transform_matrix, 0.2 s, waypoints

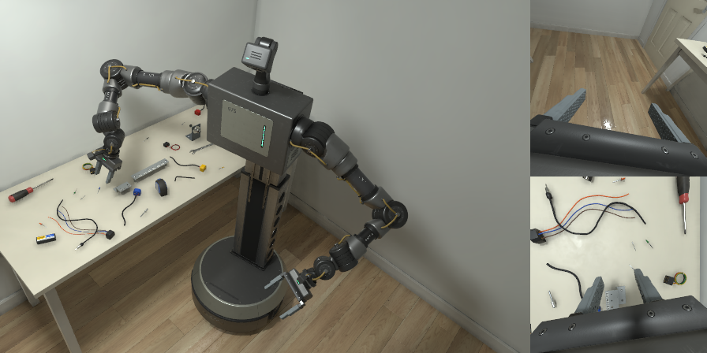R 375 -536 145, 25 -23 -94, -5 -97 23, 54. L 466 373 121, 68 -48 -55, -55 -83 3, 110. Base. Camera 1219 584 1404, -68 -30 -67, -49 86 12
right matrix: 0.967 -0.045 0.252 0.375 0.014 -0.973 -0.229 -0.536 0.255 0.225 -0.940 0.145; gripper: 0.054
left matrix: 0.478 -0.551 0.684 0.466 -0.281 -0.834 -0.475 0.373 0.832 0.035 -0.553 0.121; gripper: 0.110
base: 0.000 0.000 0.000

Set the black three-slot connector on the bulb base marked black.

right matrix: 0.966 -0.045 0.253 0.374 0.014 -0.973 -0.229 -0.537 0.256 0.225 -0.940 0.145
left matrix: 0.478 -0.551 0.684 0.466 -0.282 -0.834 -0.474 0.373 0.832 0.034 -0.554 0.122
base: 0.000 0.000 0.026
